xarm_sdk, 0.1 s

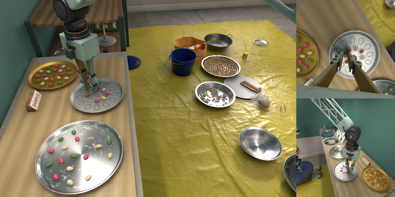R 709 702 47, -1 0 -100, -69 -72 1, 20. Camera -53 538 658, 73 -8 -68, -11 -99 0
arm.set_servo_cartesian([709.2, 701.6, 47.3, 179.7, 0.1, -43.9])
arm.set_gripper_position(96)

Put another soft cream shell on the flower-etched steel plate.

arm.set_servo_cartesian([709.1, 701.6, 42.3, 179.9, 0.1, -43.9])
